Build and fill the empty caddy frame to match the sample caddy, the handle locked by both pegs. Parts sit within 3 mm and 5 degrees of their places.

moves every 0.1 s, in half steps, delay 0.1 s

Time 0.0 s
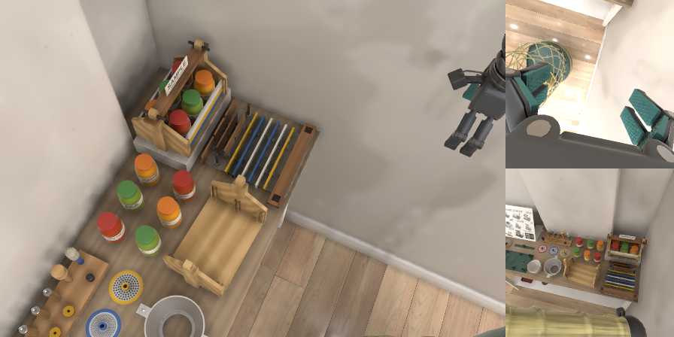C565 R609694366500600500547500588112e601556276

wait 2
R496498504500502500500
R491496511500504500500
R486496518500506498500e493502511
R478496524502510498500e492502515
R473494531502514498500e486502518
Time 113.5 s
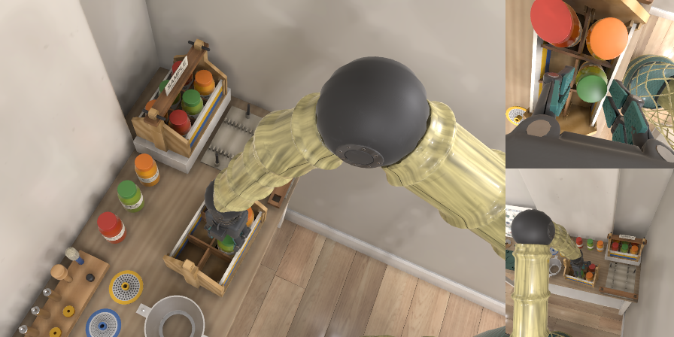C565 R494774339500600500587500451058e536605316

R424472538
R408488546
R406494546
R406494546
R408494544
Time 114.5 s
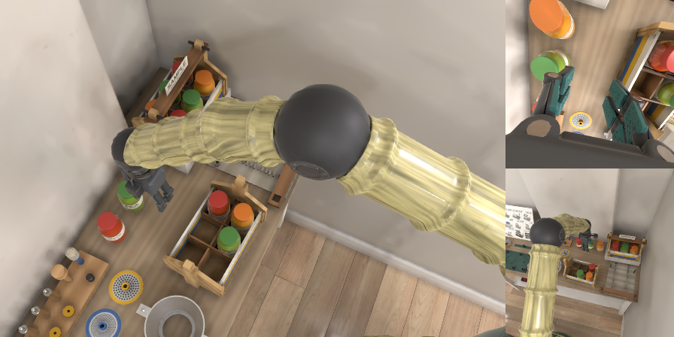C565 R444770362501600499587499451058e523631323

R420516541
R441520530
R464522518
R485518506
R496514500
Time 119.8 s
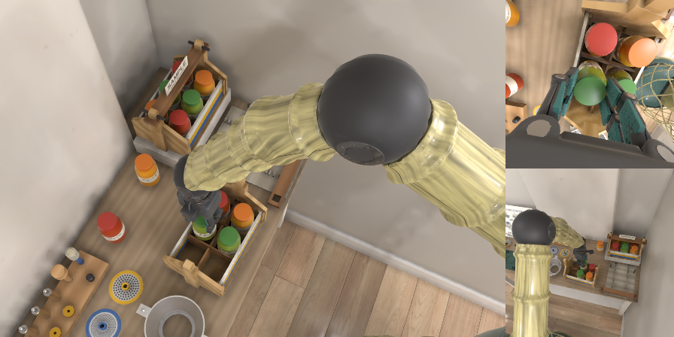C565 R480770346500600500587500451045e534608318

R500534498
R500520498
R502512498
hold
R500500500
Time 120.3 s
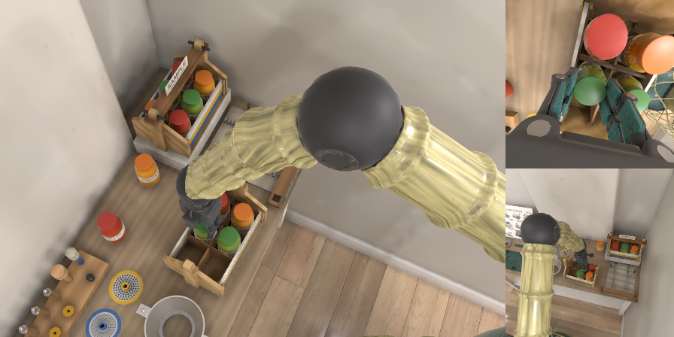C565 R481779346500600500587500451045e530615319

hold
hold
R500502500500500500513
hold
hold
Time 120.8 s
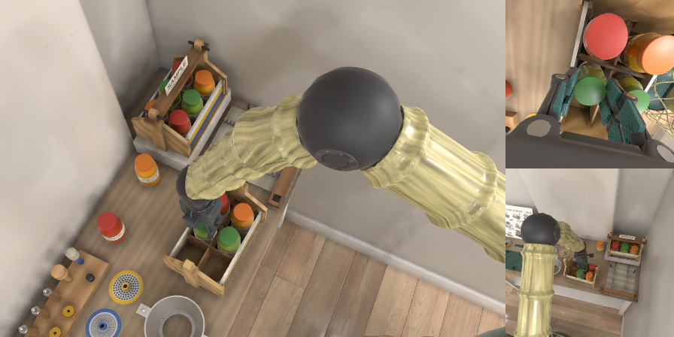C565 R480780346500600500587499451056e530615320

hold
R500494500
R496470504
R487448511
R464452536502496500500
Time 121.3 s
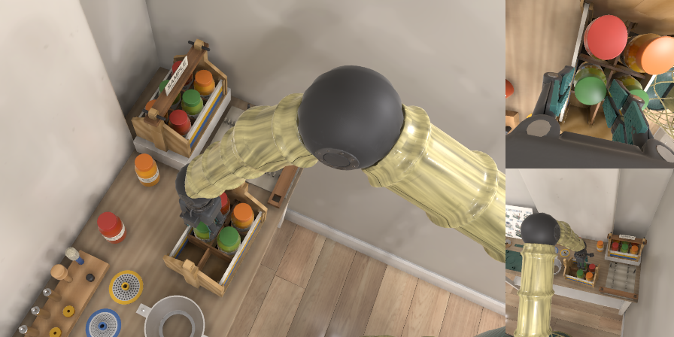C565 R480777346500600500587500451058e531614319

R442470560504494498500
R431488572506492495500
R427494574506490497500
R429494572506488499500
R431496574508490499500e481554526
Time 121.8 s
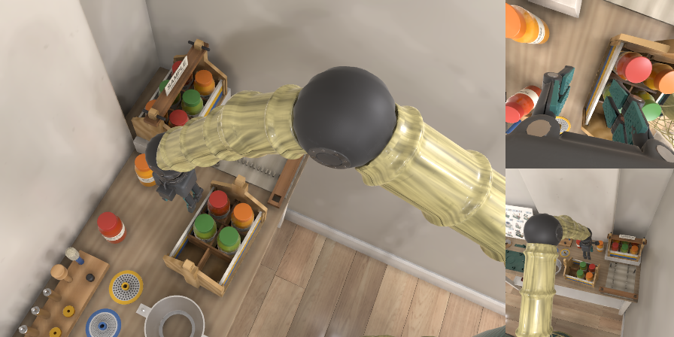C565 R463769364503600503591499458058e528621323

R429502574508490497500
R429508574508490497500
R433510569508490499500
R440514563506492499500
R456518545
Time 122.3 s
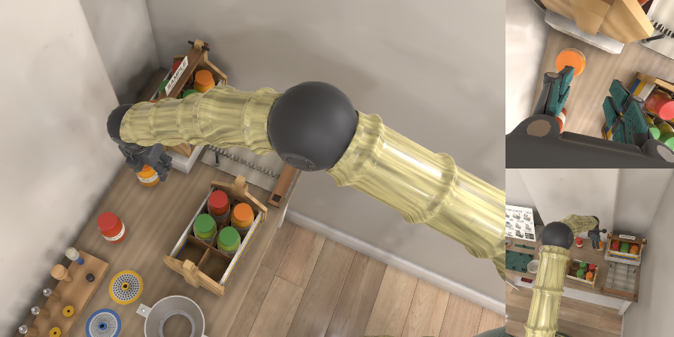C565 R446770381505599509594499466058e523636329

R475524527502498502500
R489520511
R498514500502500502500
hold
hold
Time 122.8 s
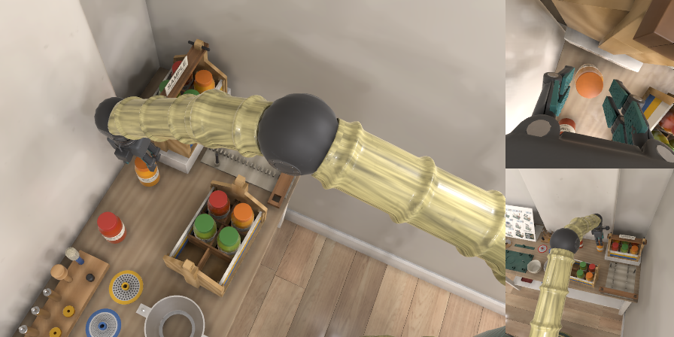C565 R439775388505599511595499468058e521647332

hold
R502518502
R502532502
R500532500
R498518500
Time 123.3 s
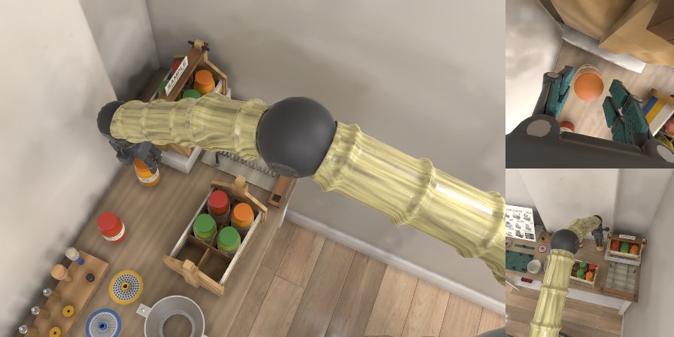C565 R440779388505599511595499467058e520650333

hold
R502500498
hold
hold
R500500500500500500460
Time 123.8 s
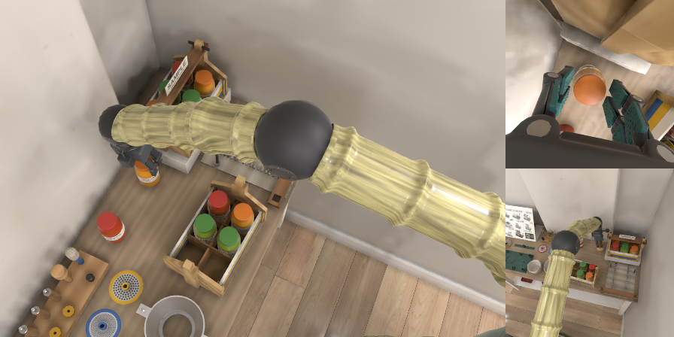C565 R439782388504599511595500467058e520652333

R500498500500500500460
R502498500500500500460
R502500500500500500460
R502496498500500500490
R507476487500500500490
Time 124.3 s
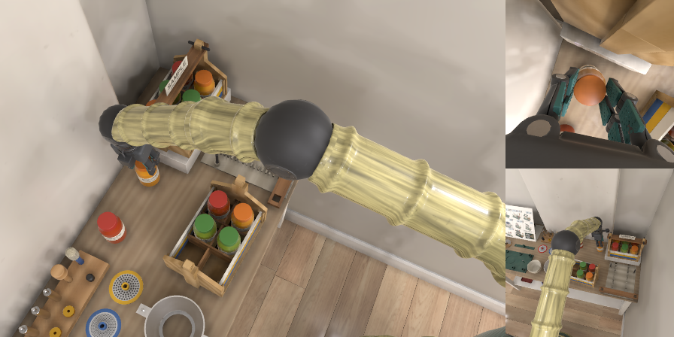C565 R439782388504599511595500468045e520651333

R513454474500500500490
R525442451
R537448428
R542454417
R544460417e517422450
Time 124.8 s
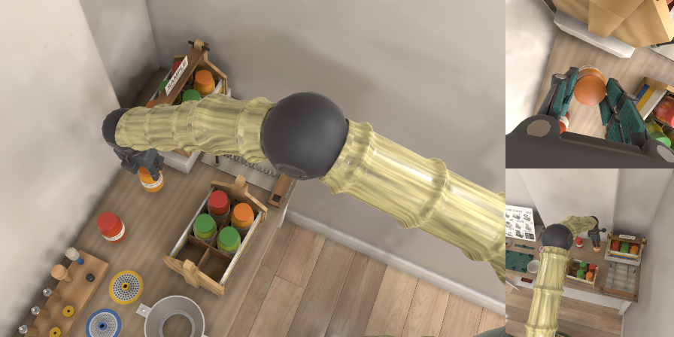C565 R445772378503599512595501468045e522636325

R546466419
R546468417
R546468417
R545470415
R545474415e527444465
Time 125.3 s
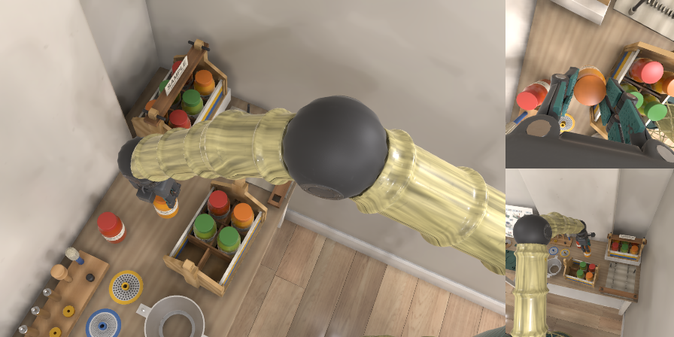C565 R458762354503599512595501468045e528614307

R546476417e530446483
R544480421e529452485
R541488427e522464476
R528500445e513482487
R517508466e505496506
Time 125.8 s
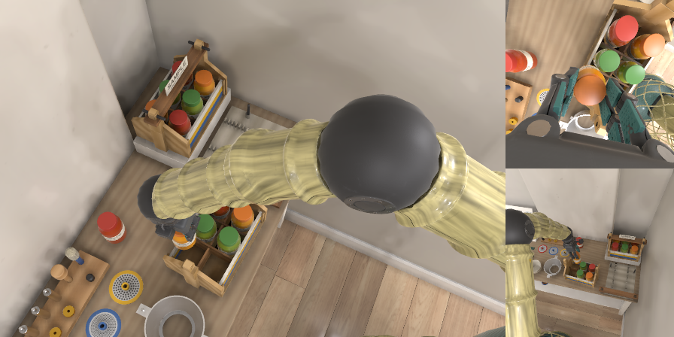C565 R470758335504599512595500468045e534604302

R507512487e499504512
R502510498
R500506498
hold
hold
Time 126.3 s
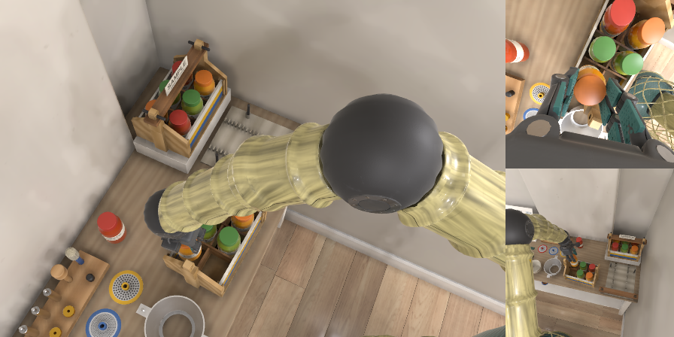C565 R472761330504599511595500468045e534604302

hold
hold
hold
R500506500
R500518500
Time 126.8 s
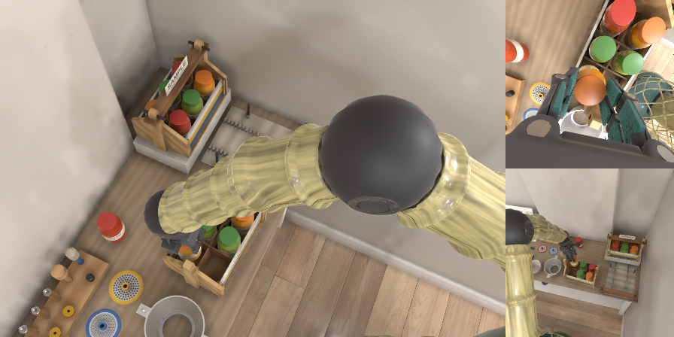C565 R472761330504599511595500468045e533604302

R500528500
R500532500
R502544500
R502554498
R500550498
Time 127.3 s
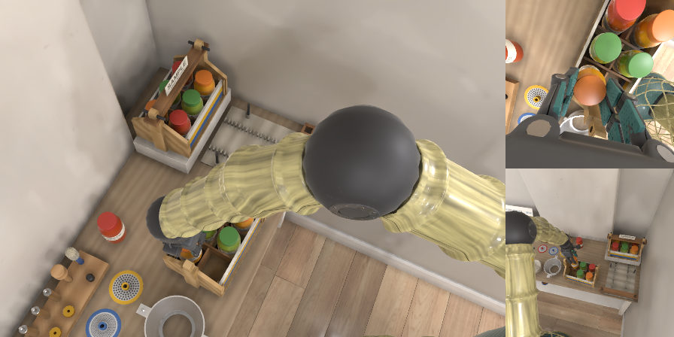C565 R472771330504599511595500467045e528613303

R500536498
R500522500
R502510500
R502504500
hold
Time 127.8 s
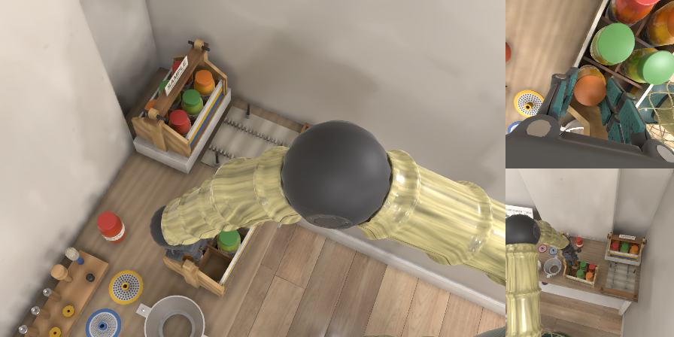C565 R472779330504599511595500467045e525617303

hold
R500502500500500500513
hold
hold
hold
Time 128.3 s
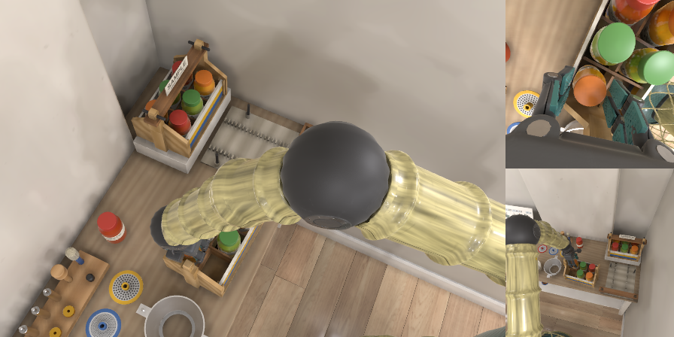C565 R472779330504599511595500467058e525618303

R496484500
R486454503e517472508
R461444512498502500500e516476518
R428460524496506502500e501506530
R403482532492510503500
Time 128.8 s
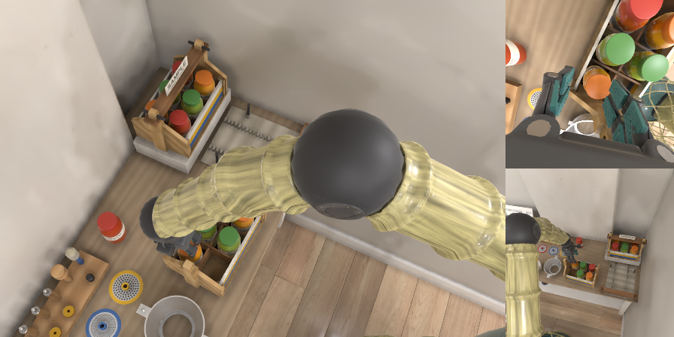C565 R466771332504599511594500467058e528614305

R395494537492512503500
R395498539492512505500
R397498537492512505500
R397502535492512505500
R399512535494512505500
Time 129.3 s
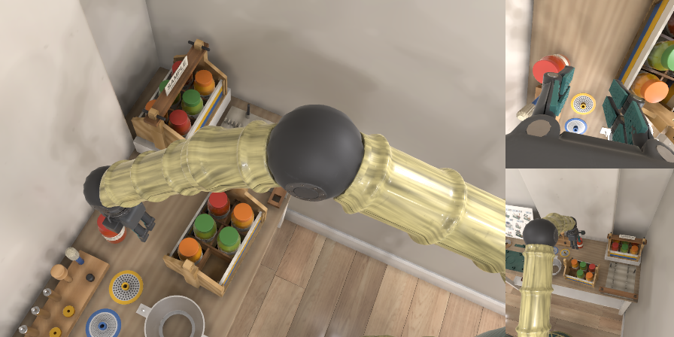C565 R437769342502600503590499456058e522628316

R417520531496508504500
R444524522498504504500
R469522511
R488518503
R498512500
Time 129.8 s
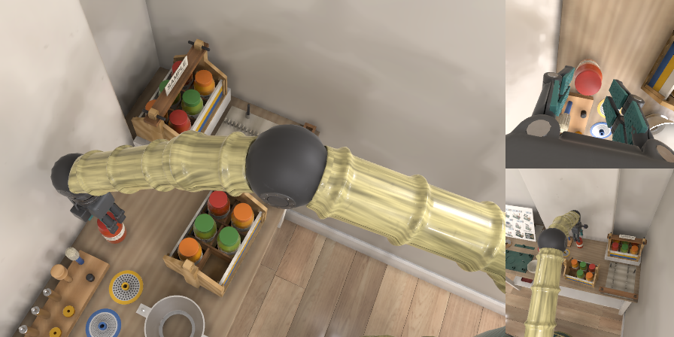C565 R421774348501600500587499451058e517649321

R500506498
hold
hold
R502500500
R500510500
R500524500e497520508
